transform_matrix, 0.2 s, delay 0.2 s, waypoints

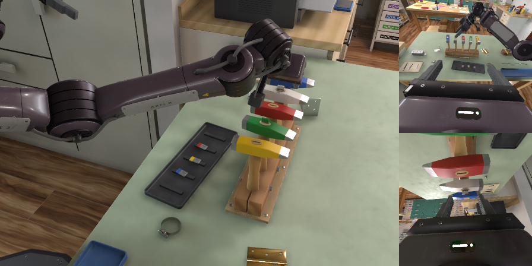R 784 -124 213, 46 48 -74, -73 68 0, 60. L 433 140 345, 64 -67 -38, -72 -69 0, 110. Camera 366 -808 716, 24 73 -64, 94 -34 -3
right matrix: -0.507 -0.730 0.459 0.784 -0.545 0.684 0.485 -0.124 -0.667 -0.004 -0.745 0.213; gripper: 0.060
left matrix: 0.264 -0.725 0.637 0.433 -0.273 -0.689 -0.671 0.140 0.925 0.003 -0.380 0.345; gripper: 0.110

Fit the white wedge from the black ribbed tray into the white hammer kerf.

right matrix: -0.555 -0.645 0.525 0.740 -0.588 0.751 0.301 -0.147 -0.589 -0.141 -0.796 0.270
left matrix: 0.263 -0.725 0.637 0.432 -0.274 -0.689 -0.671 0.141 0.925 0.002 -0.380 0.345
